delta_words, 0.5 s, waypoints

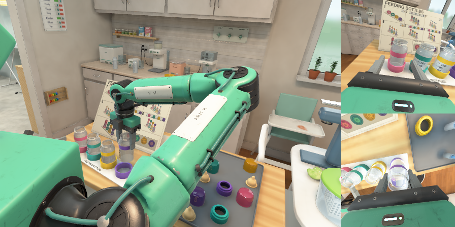R -143 437 652, 1 100 0, 83 0 -55, 55. L -412 512 745, 55 9 83, 83 1 -56, 76. Base. Camera 585, 3 42 91, 100 -6 0

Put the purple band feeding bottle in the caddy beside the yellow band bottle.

R left 11 down 23 near 9 tipleft 1 close 10 L right 0 tipaway 0 B500500501
